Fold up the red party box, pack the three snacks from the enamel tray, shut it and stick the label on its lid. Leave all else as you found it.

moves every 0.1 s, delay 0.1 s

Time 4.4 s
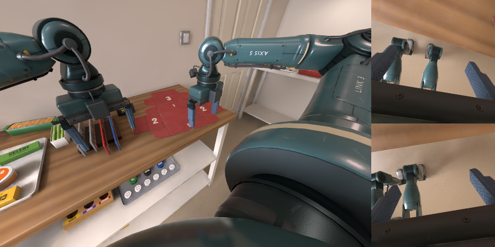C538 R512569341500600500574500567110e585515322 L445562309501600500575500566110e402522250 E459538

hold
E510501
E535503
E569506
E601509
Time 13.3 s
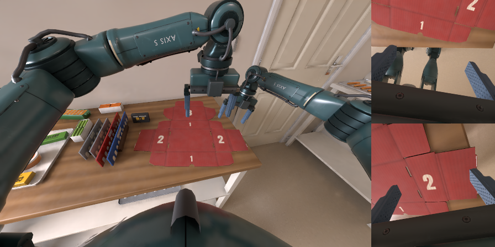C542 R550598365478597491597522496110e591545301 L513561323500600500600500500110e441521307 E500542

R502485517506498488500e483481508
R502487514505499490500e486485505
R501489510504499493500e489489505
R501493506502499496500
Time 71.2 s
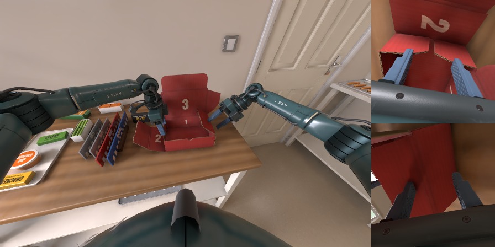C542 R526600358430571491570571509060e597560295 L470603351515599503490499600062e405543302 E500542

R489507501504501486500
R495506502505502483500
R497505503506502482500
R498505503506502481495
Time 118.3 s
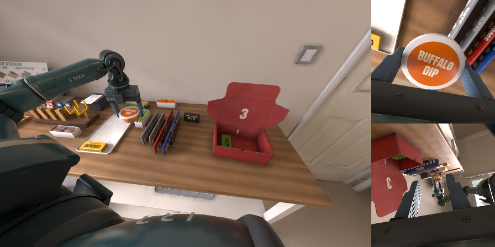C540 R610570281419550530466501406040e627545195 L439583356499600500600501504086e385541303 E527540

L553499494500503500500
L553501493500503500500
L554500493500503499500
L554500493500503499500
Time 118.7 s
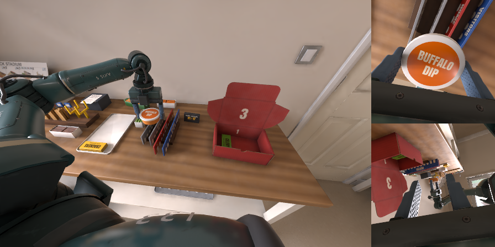C540 R610570281419550530466501406040e627545195 L461583354499600499600501500086e396539315 E527540

L553500493500503499500e536495524
L553501493500504500500
L553502494501503500500
L553507493500503500500
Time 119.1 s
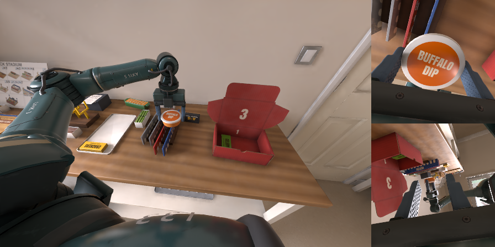C540 R610570281419550530466501406040e627545195 L484584351499600499600501495086e411538326 E527540

L552509493500503499500
L551511494500503499500
L551511494500503500500
L552510494500503500500
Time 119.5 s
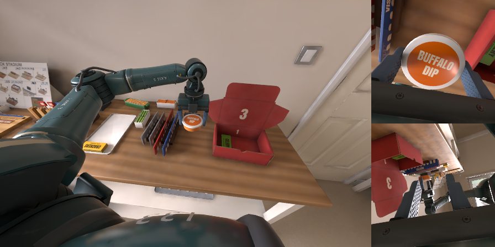C540 R610570281419551530466501406040e627545195 L506588348499600499600501491086e430540333 E527540

Re500500500 L553508495500503499500e549499503
L553507496500503499500
L554505497501503499500
L554505496501503500500
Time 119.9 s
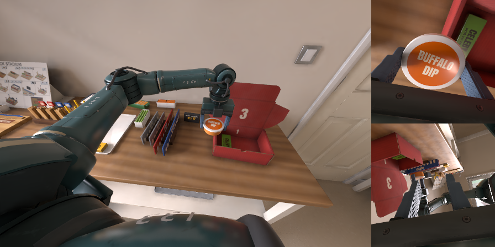C540 R610570281419551530466501406040e627545195 L528591346500600499599500487086e451540335 E527540

L553505496500503500500
L553505497500503500500
L553505497500503499500
L550505497500503499500
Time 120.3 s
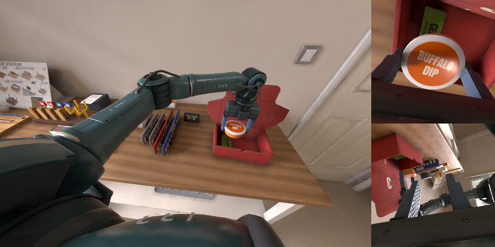C540 R610570281419551530466501406040e627545195 L550594345499600499598501483086e475540330 E527540

L546505497500503499500
L533503498
L515501499
hold
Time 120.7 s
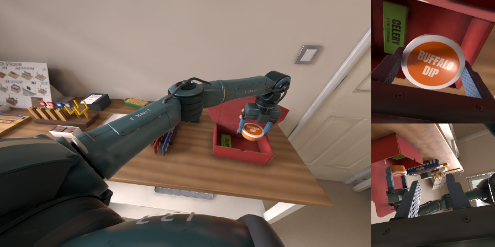C540 R610570281419550530466501406040e626545195 L567595344500600499598500479086e496541317 E527540

L499500502
hold
hold
L500507499
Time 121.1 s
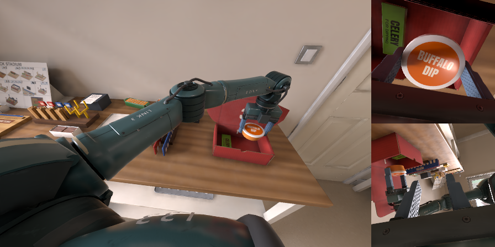C540 R610570281419550530466501406040e626545195 L567595344500600500598500479086e497541317 E527540

L499519499501501500500
L499528499
L500530499
L500531499
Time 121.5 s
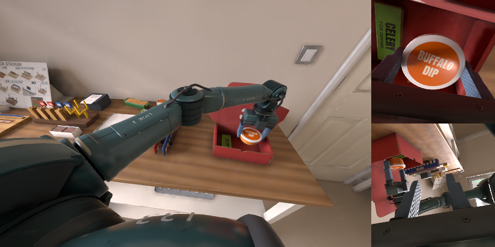C540 R610570281419550530466501406040e627545195 L567604344500600500598500479086e496545317 E527540

L500531500
L500525500
L500516500500500500514
L500508500
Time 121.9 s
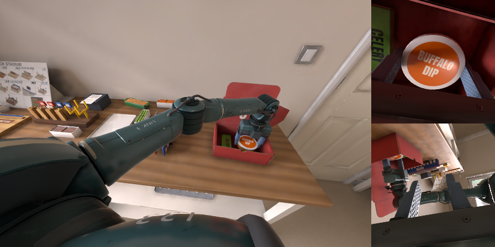C540 R610570281419550530466501406040e626545195 L567616344500600500598500479087e497551316 E527540

hold
hold
L500500500
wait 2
L500477500
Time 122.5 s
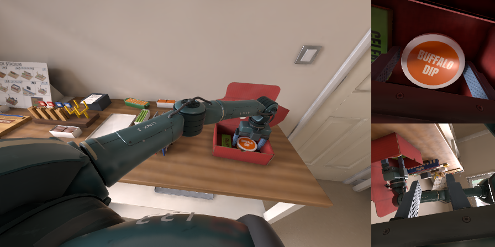C540 R610570281419550530466501406040e627545195 L567617344500600500598500478100e498552315 E527540

L499455500500500500497
L494448500500499500500
L485457501500496501497
L473469502500493500500
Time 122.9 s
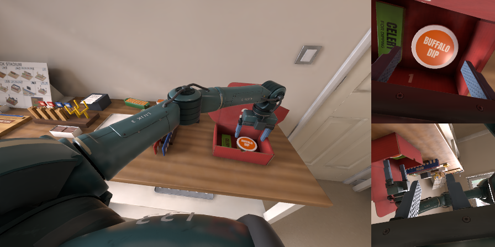C540 R610570281419550530466501406040e627545195 L565601344500600501598500480094e495545318 E527540

L462480503500490500497
L452489504500487500500
L447493504499486500497
L445495504499486500500
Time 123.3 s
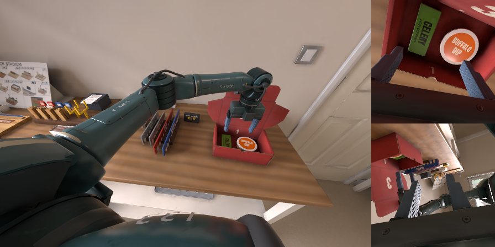C540 R610570281419550530466501406040e627545195 L549593345500600501600500495088e478540328 E527540

L445495504500486500497
L445496504500485501500
L445495504499485501497
L445494503499485500500
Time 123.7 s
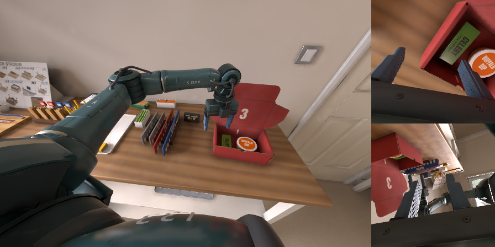C540 R610570281419550530466501406040e627545195 L526590346500600501599500516082e454539334 E527540

L445492502500486500497
L445490500500485501500
L446489500500485501497
L446489499500485500500
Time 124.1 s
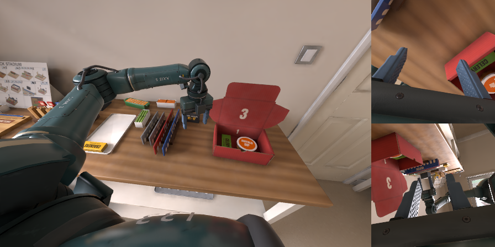C540 R610570281419550530466501406040e627545195 L503587346500600501593500537077e432538333 E527540

L446491499500486500497
L445494499499486500500
L445496499499487501497
L445498498500487501500
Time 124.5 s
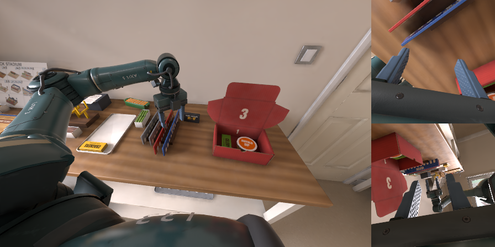C540 R610570281419550530466501406040e627545195 L480583346500600500583499555071e411538326 E527540

L445499498500487500497
L445500498500487500500
L445500499499487501497
L445500499499487501500
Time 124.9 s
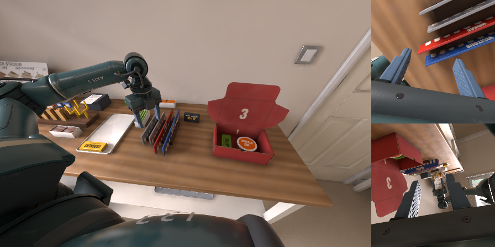C540 R610570281419550530466501406040e627545195 L457583345500600501572499570065e393540312 E527540

L445500498500487500500
L445500498500487500500
L445499498500487500500
L446499499500487501500
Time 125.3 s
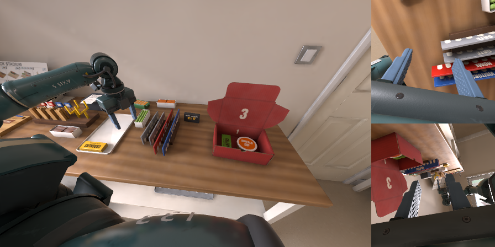C540 R610570281419550530466501406040e627545195 L434583344500600500557500582065e380541296 E527540

L446499498500487501497e485505467
Re499503500 L445500498500487500500e488507469
L445500498500487500500
L449503499500487500500
